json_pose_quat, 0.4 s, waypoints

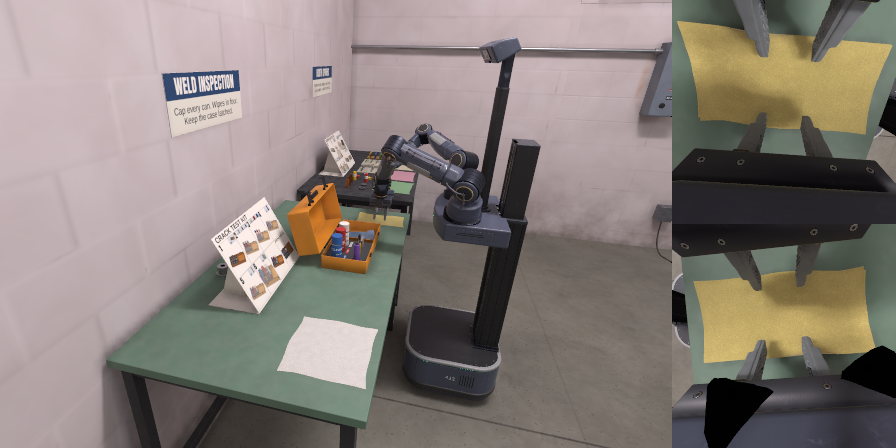R 452 -188 37, -1 37 -93, 100 1 -1, 45. L 450 -100 36, 0 -10 -100, -100 -1 0, 44. Base. Camera 215 1754 804, 23 -89 -40, -97 -26 2
{"right": {"position": [0.452, -0.188, 0.037], "rotation": [0.138, -0.690, -0.699, -0.132], "gripper": 0.045}, "left": {"position": [0.450, -0.100, 0.036], "rotation": [0.036, 0.711, -0.702, 0.034], "gripper": 0.044}, "base": [0.000, 0.000, 0.000]}

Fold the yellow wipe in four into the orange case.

{"right": {"position": [0.453, -0.188, 0.017], "rotation": [0.134, -0.690, -0.699, -0.131]}, "left": {"position": [0.450, -0.100, 0.014]}}
